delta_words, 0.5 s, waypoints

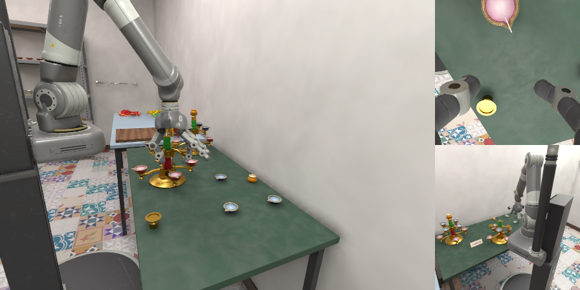R -150 271 728, 5 100 -1, 100 -5 1, 61, tips 0 -43 176, 30 125 157, 0 41 178, -30 124 157. Base. Camera 455, 1 28 96, 100 -5 0

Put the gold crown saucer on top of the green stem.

R left 15 down 36 near 62 ccw 45 tipleft 1 open 1t500500500i500500500m500500500r500500500 B500500500
